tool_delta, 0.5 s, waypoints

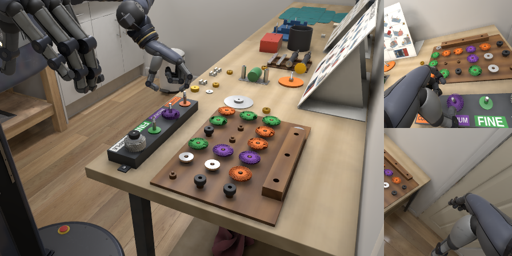R -169 140 369, 0 100 0, 96 0 -27, 96, tips 15 -12 123, 21 106 124, 4 106 125, -13 107 122, -28 104 102. L -63 366 801, -2 94 -34, -100 1 9, 34, tips 15 -13 110, 15 -81 112, 6 -43 74, -10 -40 66, -21 -39 60. Base. Camera 472, 0 51 86, 100 1 0

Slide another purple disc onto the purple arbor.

R500500500 L500500500500499500562t500524513i508477513m500439551r500500500l500500500 B500500500
